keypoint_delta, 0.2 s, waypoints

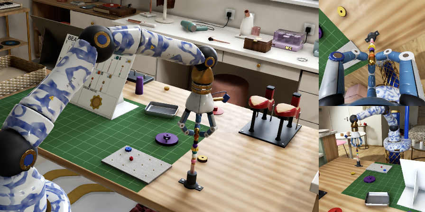R 159 622 1158, 1 100 0, -15 0 -99, 20, tips 0 -18 132, 16 9 132, -15 8 132. Camera 815, 3 42 91, 100 -7 0

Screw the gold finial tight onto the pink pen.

R500499500481501503520501498t500499500i501501500m498501500
